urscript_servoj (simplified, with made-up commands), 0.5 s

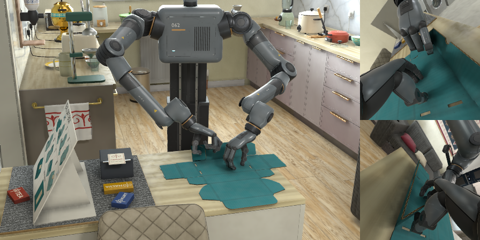R joints 69 40 -111 88 -33 2 83, 481 48 920, 28 9 -95, -3 100 9, 28, tips 17 16 108, 27 77 109, 6 44 75, -13 40 67. L joints 19 45 -41 98 65 -50 -38, 525 155 899, 6 2 -100, -37 93 -1, 37, tips 16 -20 123, 26 -73 124, 6 -73 124, -15 -73 121. Torso joints 826. Base. Camera 2188 -129 1686, -94 4 -34, 4 100 0
right: servoj([1.2034, 0.6943, -1.9295, 1.5280, -0.5773, 0.0414, 1.4548])
right: rq_move(180)
right: set_thumb([0.017, 0.016, 0.108])
right: set_index([0.027, 0.077, 0.109])
right: set_middle([0.006, 0.044, 0.075])
right: set_ring([-0.013, 0.040, 0.067])
left: servoj([0.3334, 0.7796, -0.7125, 1.7072, 1.1397, -0.8747, -0.6643])
left: rq_move(157)
left: set_thumb([0.016, -0.020, 0.123])
left: set_index([0.026, -0.073, 0.124])
left: set_middle([0.006, -0.073, 0.124])
left: set_ring([-0.015, -0.073, 0.121])
set_torso([0.826])
set_base([0.000, 0.000, 0.0000])

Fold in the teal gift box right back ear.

right: servoj([1.3538, 0.7878, -1.9861, 1.6101, -0.4487, 0.0426, 1.5969])
right: rq_move(179)
right: set_thumb([0.017, 0.015, 0.108])
left: servoj([0.3396, 0.7614, -0.7330, 1.6702, 1.1231, -0.8716, -0.6688])
left: rq_move(131)
left: set_thumb([0.016, -0.017, 0.124])
left: set_index([0.027, -0.087, 0.126])
left: set_middle([0.006, -0.072, 0.124])
left: set_ring([-0.015, -0.074, 0.121])
set_torso([0.825])
